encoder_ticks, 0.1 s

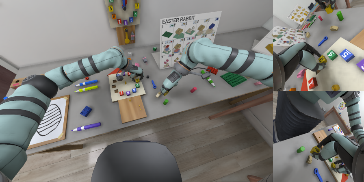R joints 80 69 -64 113 144 -84 -44, 423 -143 848, 1 -1 -100, -55 84 -1, 9, tips 13 25 104, 13 54 105, 5 38 53. L joints 76 40 -59 94 97 -66 6, 539 -7 795, 0 -2 -100, -26 96 -2, 15, tips 13 -20 104, 13 -59 105, 6 -36 57. Torso joints 145. Base. Head 0 45. Camera 206 -1 1236, 50 0 -87, 0 -100 0
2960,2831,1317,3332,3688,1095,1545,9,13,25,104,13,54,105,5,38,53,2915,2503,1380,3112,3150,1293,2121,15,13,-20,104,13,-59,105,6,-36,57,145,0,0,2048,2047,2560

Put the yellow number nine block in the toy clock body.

2983,2795,1319,3319,3673,1114,1579,0,13,34,102,14,45,103,5,38,53,2941,2529,1391,3135,3188,1268,2140,16,13,-19,104,13,-60,105,6,-36,62,145,0,0,2048,2046,2561
